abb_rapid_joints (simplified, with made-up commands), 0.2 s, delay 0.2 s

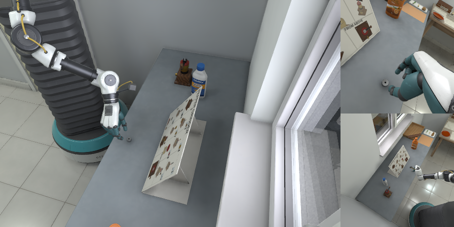R joints -19 39 68 0 -62 135, 190 -655 58, 22 -14 -97, -52 -85 0, 18, tips 15 23 124, 15 70 125, 7 43 74, -10 40 66, -21 39 60. Torso joints 457. Base. Camera 184 -1305 873, 21 63 -75, 94 -33 -2
MoveAbsJ [-18.7,39.4,68.3,0.4,-61.9,135.3], v10, fine, tool0;
g_MoveTo 18.4;
Set_thumb [15.1,23.4,124.3];
Set_index [14.9,70.3,125.3];
Set_middle [6.5,43.4,74.0];
Set_ring [-10.0,40.1,66.4];
Set_little [-21.4,39.0,59.6];
Set_torso [457.1];
Set_base [0.0,0.0,0.0];

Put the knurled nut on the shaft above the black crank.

MoveAbsJ [-16.4,38.1,65.0,-1.0,-60.3,134.3], v80, fine, tool0;
g_MoveTo 18.1;
Set_thumb [15.1,23.8,123.9];
Set_index [15.1,70.3,125.5];
Set_middle [6.4,43.4,73.4];
Set_ring [-10.0,40.4,65.8];
Set_little [-21.5,39.0,59.1];
